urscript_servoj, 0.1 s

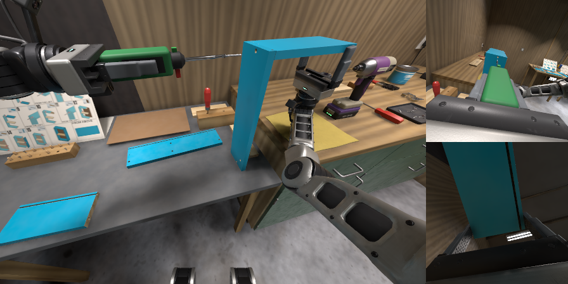R joints 53 -3 35 49 145 -92 -48, 554 -294 385, -6 14 99, -95 -32 -2, 105. L joints -43 106 48 124 15 26 -94, 409 116 387, 32 -95 -2, -95 -32 0, 42. Torso joints 387. Base. Head 0 44. Camera 122 -1 464, 72 0 -70, 0 -100 0
servoj([0.9230, -0.0563, 0.6082, 0.8531, 2.5341, -1.5987, -0.8434]) # right
rq_move(12) # right
servoj([-0.7478, 1.8507, 0.8454, 2.1671, 0.2640, 0.4485, -1.6372]) # left
rq_move(158) # left
set_torso([0.387])
set_base([0.000, 0.000, 0.0000])
set_head([0.0001, 0.7696])

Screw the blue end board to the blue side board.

servoj([0.9200, -0.0534, 0.6027, 0.8555, 2.5265, -1.6002, -0.8414]) # right
rq_move(36) # right
servoj([-0.7922, 1.8813, 0.8851, 2.1751, 0.3165, 0.4134, -1.6846]) # left
rq_move(180) # left
set_base([0.000, 0.000, 0.0004])
